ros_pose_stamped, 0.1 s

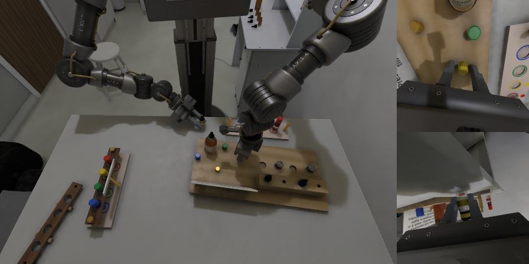R 363 -17 24, 47 71 -53, -83 55 0, 23. L 528 119 38, 0 0 -100, -83 55 0, 36. Base. Camera 819 -66 666, -54 4 -84, 10 100 -1
right_pose: {position: {x: 0.3635, y: -0.0170, z: 0.0245}, orientation: {x: -0.413, y: 0.771, z: 0.229, w: 0.427}}
right_gripper: {position: 0.0232}
left_pose: {position: {x: 0.5277, y: 0.1187, z: 0.0382}, orientation: {x: 0.474, y: -0.881, z: 0.000, w: 0.000}}
left_gripper: {position: 0.0362}
base: {forward: 0.0000, left: 0.0000, turn_left: 0.000}

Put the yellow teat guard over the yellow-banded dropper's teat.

right_pose: {position: {x: 0.3635, y: -0.0170, z: 0.0243}, orientation: {x: -0.413, y: 0.771, z: 0.229, w: 0.428}}
right_gripper: {position: 0.0000}
left_pose: {position: {x: 0.5274, y: 0.1194, z: 0.0354}, orientation: {x: 0.474, y: -0.880, z: 0.001, w: 0.001}}
